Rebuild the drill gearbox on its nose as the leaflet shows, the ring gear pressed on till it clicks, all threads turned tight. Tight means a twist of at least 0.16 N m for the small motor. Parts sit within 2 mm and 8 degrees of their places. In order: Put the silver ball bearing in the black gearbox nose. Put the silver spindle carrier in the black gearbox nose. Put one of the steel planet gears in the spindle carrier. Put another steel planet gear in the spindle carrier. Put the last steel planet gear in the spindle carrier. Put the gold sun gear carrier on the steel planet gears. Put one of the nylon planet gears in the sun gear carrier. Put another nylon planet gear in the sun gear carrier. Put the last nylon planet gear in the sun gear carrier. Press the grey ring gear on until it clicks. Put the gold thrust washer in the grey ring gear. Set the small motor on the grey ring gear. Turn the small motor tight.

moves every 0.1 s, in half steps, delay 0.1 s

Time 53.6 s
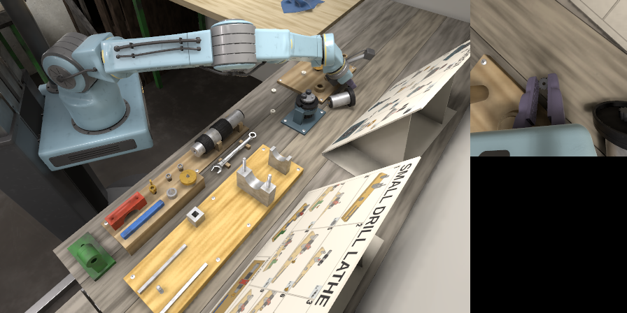C551 R588659453567573515521501402014e493591400

hold
R500494500
R498484499500502500500
R487466491500506500500
R473452478501510502500
R454446463501518504500e474430468
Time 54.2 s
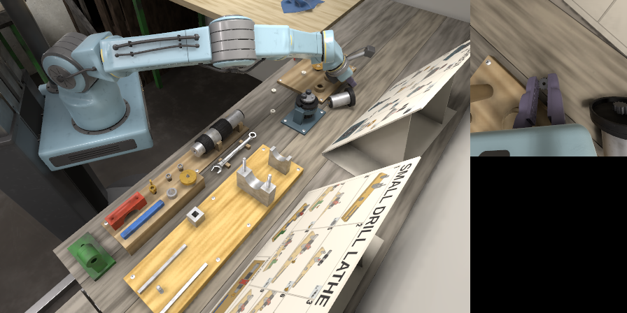C551 R586654451567573513518501402014e491583398

R439446451501528504500e469418469
R429448447501534504500e462412475
R429452445499536502500e458414485
R430458443499538502500e459420493
